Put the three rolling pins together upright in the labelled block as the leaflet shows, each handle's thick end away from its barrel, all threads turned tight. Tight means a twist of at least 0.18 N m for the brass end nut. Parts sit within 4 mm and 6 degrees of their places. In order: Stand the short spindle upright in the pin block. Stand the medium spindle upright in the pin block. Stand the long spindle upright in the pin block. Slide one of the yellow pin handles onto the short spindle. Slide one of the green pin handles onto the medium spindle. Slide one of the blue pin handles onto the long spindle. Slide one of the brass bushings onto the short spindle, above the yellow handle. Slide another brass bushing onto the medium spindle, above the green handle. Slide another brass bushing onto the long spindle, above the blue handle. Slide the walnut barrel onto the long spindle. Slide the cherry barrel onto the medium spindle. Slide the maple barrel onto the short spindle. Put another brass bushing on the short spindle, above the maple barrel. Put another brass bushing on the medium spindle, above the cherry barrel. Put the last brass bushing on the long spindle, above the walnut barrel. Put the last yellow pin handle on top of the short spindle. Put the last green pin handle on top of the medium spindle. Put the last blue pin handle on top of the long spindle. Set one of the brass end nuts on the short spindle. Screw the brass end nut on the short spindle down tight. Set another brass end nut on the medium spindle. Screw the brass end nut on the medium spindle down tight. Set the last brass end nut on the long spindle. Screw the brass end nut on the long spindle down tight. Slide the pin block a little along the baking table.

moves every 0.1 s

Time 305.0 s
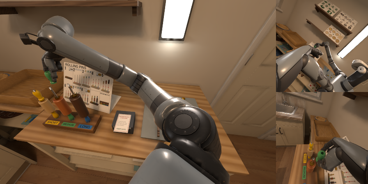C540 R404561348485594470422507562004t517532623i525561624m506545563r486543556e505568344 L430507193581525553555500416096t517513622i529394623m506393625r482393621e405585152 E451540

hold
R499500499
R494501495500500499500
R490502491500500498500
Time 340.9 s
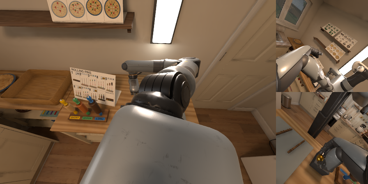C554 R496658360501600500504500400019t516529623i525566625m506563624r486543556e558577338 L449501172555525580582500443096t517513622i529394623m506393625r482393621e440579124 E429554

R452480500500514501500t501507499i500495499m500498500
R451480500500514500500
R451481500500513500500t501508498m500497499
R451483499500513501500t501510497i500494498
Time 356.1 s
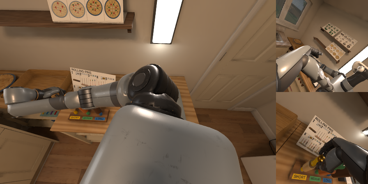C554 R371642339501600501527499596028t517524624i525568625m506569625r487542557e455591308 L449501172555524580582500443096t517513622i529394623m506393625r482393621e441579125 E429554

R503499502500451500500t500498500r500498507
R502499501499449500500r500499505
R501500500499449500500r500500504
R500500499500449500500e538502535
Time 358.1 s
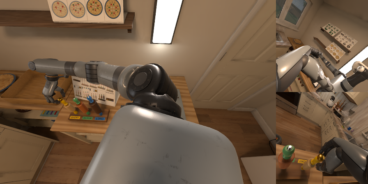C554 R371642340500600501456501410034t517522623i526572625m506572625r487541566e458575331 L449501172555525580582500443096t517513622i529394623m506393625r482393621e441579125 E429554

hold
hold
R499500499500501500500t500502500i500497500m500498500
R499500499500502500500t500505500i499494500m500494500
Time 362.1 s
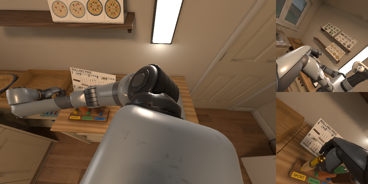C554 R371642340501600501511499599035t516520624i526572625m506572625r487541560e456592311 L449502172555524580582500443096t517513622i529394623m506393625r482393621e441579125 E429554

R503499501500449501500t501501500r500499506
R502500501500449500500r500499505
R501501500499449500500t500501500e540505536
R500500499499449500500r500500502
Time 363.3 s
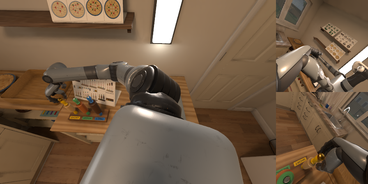C554 R371643340501600503416502445033t517522624i526572625m506571625r487541567e478585342 L449502172555525580582500443096t517513622i529394623m506393625r482393621e440579124 E429554

R498497500498461500500
R499498499498468500500
R499499500499472500500
R499498500500477500500
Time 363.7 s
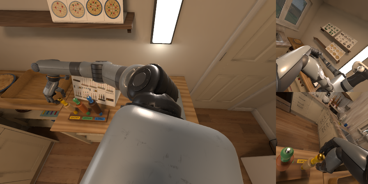C554 R371642340500600501452500412033t517522624i526572625m506571625r487541567e462578333 L449501172555525580582500443096t517513622i529394623m506393625r482393621e440579124 E429554

R500498499500488499500
R500499499500497499500
hold
hold
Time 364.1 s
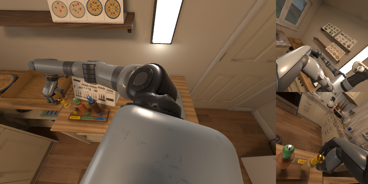C554 R371642340500600501457501410033t517522624i526572625m506571625r487541567e456574329 L449502172555525580582500443096t517513622i529394623m506393625r482393621e440579125 E429554

hold
R500500500500501500500t500502500i500496500m500497500
R500500499500502500500t500506500i499493500m500494500
R500500500500503500500i499493500m500494500
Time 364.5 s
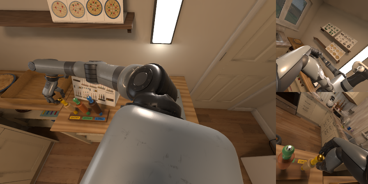C554 R371642340501600501456501410026t517525624i525567625m506567625r487541567e457575330 L449502172555525580582500443096t517513622i529394623m506393625r482393621e441579125 E429554

R501500501500504500500t500505500i499493500m500494500
R501500501500506500500t500504500i500497500
R500500500500509500500t501509498i499494498m500496498r500500499
R500500501500521500500t502518494i499490496m500492496r500500497
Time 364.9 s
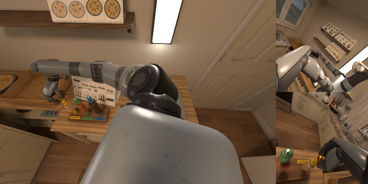C554 R371642340501600501444501417020t516527624i525564625m506564625r487541566e462577333 L449502172555525580582500443096t517513622i529394623m506393625r482393621e440579124 E429554

R501500501500534500500
R502500500500541501500t502514496i499492498m500494498r500500497
R502500498500545501500t502516495i499491497m500493497r500500497e539528507
R501500498500547501500t503521493i499488496m500491496r500500497e530533495
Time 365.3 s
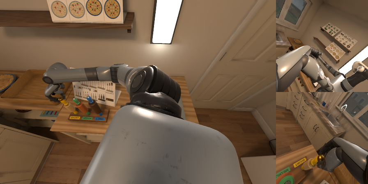C554 R371642340502600501406502466019t516528623i525564625m506563624r487541562e479587340 L449501172555525580582500443096t517513622i529394623m506393625r482393621e440579124 E429554

R500499499500548501500r500500497
R499499499501549501500r500500497
R498500499501550501500
R499499499501551501500r500501498
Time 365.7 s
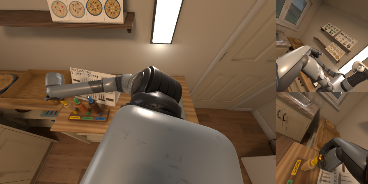C554 R371642340501600500408501539018t516529623i525564625m506563624r487541559e484598335 L449501172555525580582500443096t517513622i529394623m506393625r482393621e440579124 E429554

R500499500501550500500
R499499500501551500500
R499499499501552500500t503519494i499489497r500501499
R499500499501551499500
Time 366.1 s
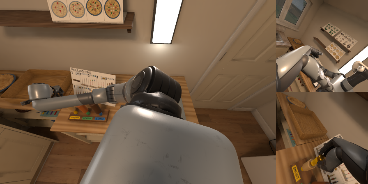C554 R371642340500600499462500592019t516529623i525564625m506563624r487542557e474602321 L449501172555525580582500443096t517513622i529394623m506393625r482393621e440579124 E429554

R499500499501551499500
R499499499501549499500e456475468
R500500499501544499500
R500500499501540499500t503517495m500492497e459458476
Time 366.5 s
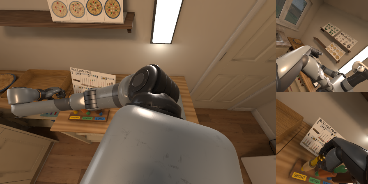C554 R371642339500600500530500595019t516529623i525564625m506563624r486542557e456593308 L449501172555525580582500443096t517513622i529394623m506393625r482393621e440579124 E429554

R501499499501528499500
hold
R501499501500502500500t502513496i499491497m500494497r500501499
Rt502511497i499492498m500495498
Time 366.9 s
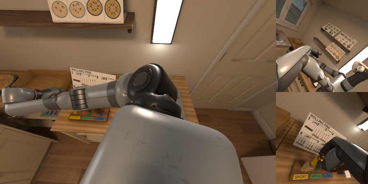C554 R371642339500600501547499588019t517528623i525564625m506563624r486543556e448584303 L449502172555525580582500443096t517513622i529394623m506393625r482393621e441579125 E429554

Rt502512497
Rt502514496
hold
R500499500
Ri499491497
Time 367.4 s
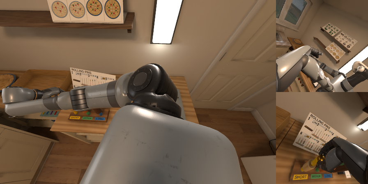C554 R371642339500600501547499589019t517528623i525564625m506563624r486543556e448584303 L449502172555525580582500443096t517513622i529394623m506393625r482393621e440579124 E429554

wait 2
Rt503515496m500494498
Rt502510498i500494499m500496499
R500499500500499500500t500502500i500499500m500499500
R500499500500498500500t500499500i500501500m500501500
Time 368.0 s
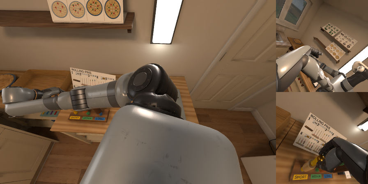C554 R371642340500600501546499589021t517527623i525565625m506564625r486543556e448584303 L449502172555525580582500443096t517513622i529394623m506393625r482393621e440579125 E429554

R500499500500498500500t500499500m500501500
R501499500500497500500t500498500i500502500m500502500
R501500500500496500500t500498500i500502500m500503500
R500501500500490500500t500495500i501506500m500506500r500499502
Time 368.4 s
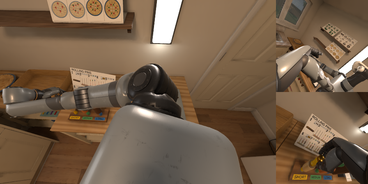C554 R371642339500600501540499592026t517525623i525567625m506567625r486543556e450586305 L449502172555525580582500443096t517513622i529394623m506393625r482393621e440579125 E429554

R500500500500474500500r500498506
R501500500500458500500t500498500r500497506
R502500501500451500500r500498507
R502500501499450500500r500499505
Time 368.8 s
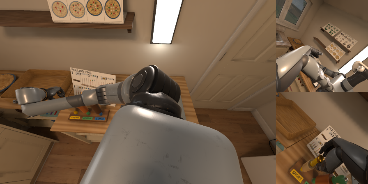C554 R371642340500600501479499598033t517522623i526572625m506571625r487540564e465598317 L449502172555525580582500443096t517513622i529394623m506393625r482393621e440579124 E429554

R501500500499449500500
R500500499500449500500r500500502
R500500500500448500500
R500500500499449500500
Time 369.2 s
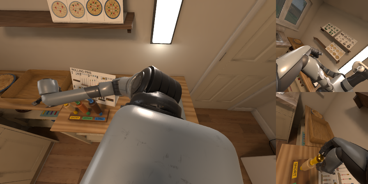C554 R371642340501600502416500555033t517522623i526572625m506571625r487540567e481600331 L449502172555524580582500443096t517513622i529394623m506393625r482393621e440579125 E429554

R500499501499449500500
R500499502499449500500
R499499501498451500500
R499499501498453500500
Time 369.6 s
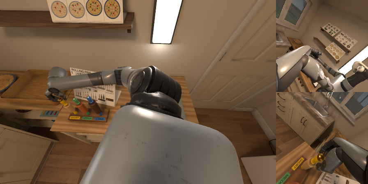C554 R371643339502600502402502482033t517522623i526572625m506571625r487540567e484591340 L449502172555525580582500443096t517513622i529394623m506393625r482393621e440579124 E429554

R498498502499454500500
R498498502499454500500
R498498500498459500500
R498498499498466500500
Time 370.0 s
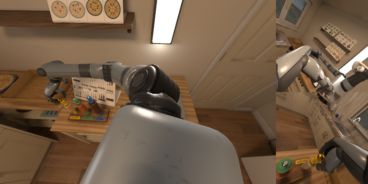C554 R371643340501600501432501427033t517522623i526572625m506571625r487540567e472583339 L449502172555525580582500443096t517513622i529394623m506393625r482393621e440579124 E429554

R498498499499470500500
R499498499500475500500
R500499499500486499500
R500499500500495499500
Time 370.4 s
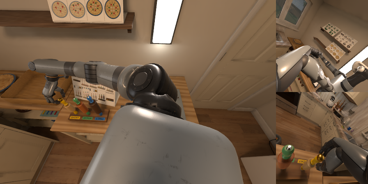C554 R371642340501600501457501410033t517522623i526572625m506571625r487540567e457575330 L449502172555525580582500443096t517513622i529394623m506393625r482393621e441579125 E429554

hold
hold
hold
hold
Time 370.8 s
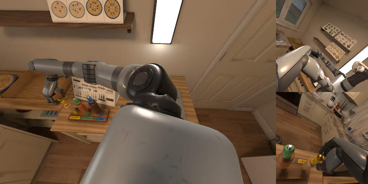C554 R371642340501600501457501410033t517522623i526572625m506571625r487540567e456574329 L449502172555525580582500443096t517513622i529394623m506393625r482393621e440579124 E429554

R500501500
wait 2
R500500500
hold
Ri500497499m500499499
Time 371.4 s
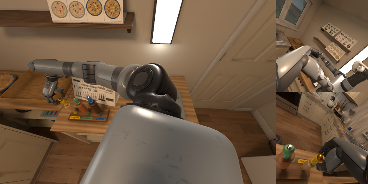C554 R371642340501600501457501410033t517522623i526572625m506571625r487540567e456574328 L449502172555525580582500443096t517513622i529394623m506393625r482393621e440579124 E429554

Rt500505500i499493499m500494499
R500500500500502500500m500495500
R501500500500503500500m500496500
R501500500500504500500t500504500i500496500m500496500
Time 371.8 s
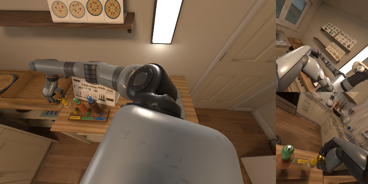C554 R371642340501600501455501411024t517526623i525566624m506566624r487540567e458575330 L449502172555525580582500443096t517513622i529394623m506393625r482393621e441579125 E429554

R500499500500505501500t500504500i500501500m500496500
R500500501500506501500t501505498i500498499m500498499
R500500501500515500500t502517495i499492498m500493497r500500498
R501500501500530500500t503523492i499488496m500490495r500500497
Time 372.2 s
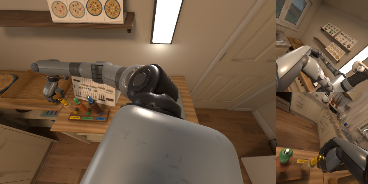C554 R371642340501600501443501418020t517528623i525566624m506564624r487540566e464579334 L449502172555525580582500443096t517513622i529394623m506393625r482393621e441579125 E429554

R502500500500539500500t503524492i499487496m500489495
R502500499500543500500t503526490i499486495m500487494r500500497e540521514
R501500498500546501500t504531487i499484494m500485493r500500497e533532499
R500500498500548501500t504530488i499484495m500486494r500500497e525535488
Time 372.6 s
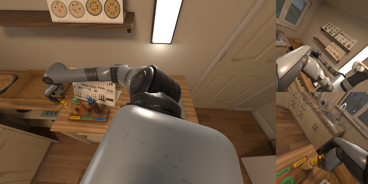C554 R371642340502600501405502469018t516530623i525565624m506563624r487540562e481590339 L449501172555525580582500443096t517513622i529394623m506393625r482393621e440579124 E429554

R499499499500550501500t505529488r500500497
R499499499501551501500t505528489i499485495m500487494r500500497
R499500499501551501500t504526490i499486495
R499500500501551500500t504524491i499486496m500488495r500501498
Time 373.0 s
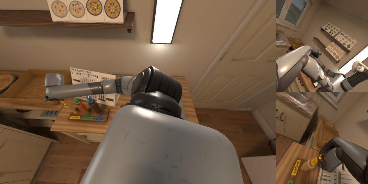C554 R371642340500600500410500543018t516530623i525565624m506564624r487540559e483601331 L449501172555525580582500443096t517513622i529394623m506393625r482393621e440579124 E429554

R500500500501551500500t504523492i499487496m500489495
R499500500501551500500t503522492r500501499
R499500500501550499500t503521493r500501499
R499500499501551499500i499488496m500490496r500501499e457484468
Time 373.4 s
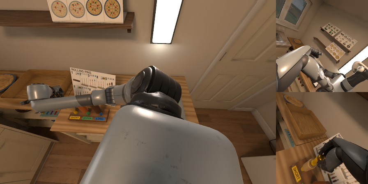C554 R371642340499600499465500594018t517530623i525565624m506564624r487541557e471603317 L449501172555525580582500443096t517513622i529394623m506393625r482393621e440579124 E429554

R499500499501550499500r500501499
R500500500501546498500e456468471
R500501499501541498500r500501500e458460475
R501500499501532499500
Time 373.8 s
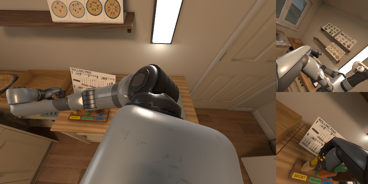C554 R370642340500600500533500594018t517530623i525565624m506564624r486543556e452589306 L449501172555525580582500443096t517513622i529394623m506393625r482393621e440579125 E429554

R501499500500516499500t503522492i499487496m500489495
R501500500500505499500t503520493i499488496m500490496
Rt502515496i499491498m500493498
hold
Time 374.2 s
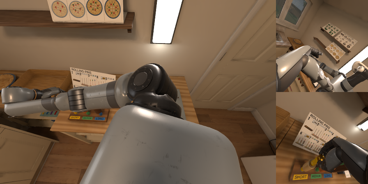C554 R371642340501600501547499588019t517529623i525565624m506564624r486543557e447583302 L449501172555525580582500443096t517513622i529394623m506393625r482393621e440579124 E429554

Ri499491497m500493497
R500500500t502515496
R500500500500499500500t501508498i500496499m500496499
R500500500500498500500t500501500i500500501m500500501
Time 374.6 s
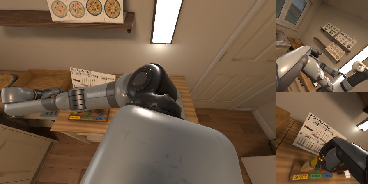C554 R371642339501600501546499589019t517529623i525565624m506564624r486543557e448584302 L449501172555525580582500443096t517513622i529394623m506393625r482393621e440579124 E429554

R500500501500498500500t500499500i500501500m500501500
R501500501500498500500t500499500i500501500m500502500e504503507
R501500500500497500500t500498500i500502500m500502500
R500500500500496500500t500498500i500503500m500503500
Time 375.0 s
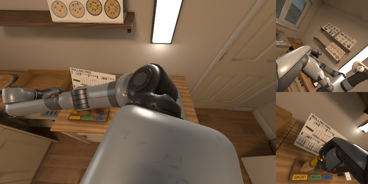C554 R371642339501600501543499590024t517527623i525567625m506566625r486543557e449586304 L449501172555525580582500443096t517513622i529394623m506393625r482393621e440579124 E429554

R499501500500486500500t500495500i500505500m500505500r500499504e514517509
R500500500500468500500i500503500r500498506
R502499501500455500500m500503500r500498507
R503499501500451500500t500499500r500499505
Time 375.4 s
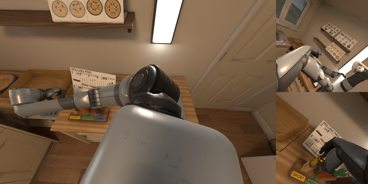C554 R371642340501600501502499600032t516522623i526571625m506571625r487541562e461596313 L449501172555524580582500443096t517513622i529394623m506393625r482393621e441579125 E429554

R502500501499449500500r500499504
R501500500499449500500
R500500500500449500500
R499500500499449500500r500500501
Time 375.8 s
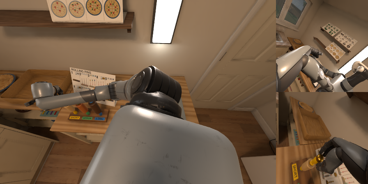C554 R371642340501600502432500573033t516522623i526571625m506571625r487540566e478601327 L449501172555525580582500443096t517513622i529394623m506393625r482393621e440579124 E429554

R500500500499449500500
R500500501499449500500
R500499501499449501500
R499498501498451501500
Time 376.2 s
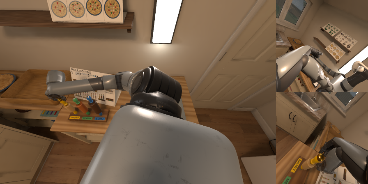C554 R371642339501600502400501504033t516522623i526571625m506571625r487540567e484595338 L449501172555525580582500443096t517513622i529394623m506393625r482393621e440579124 E429554

R499499502498451500500
R498499502499452499500
R498498501499454500500
R498498499498461500500
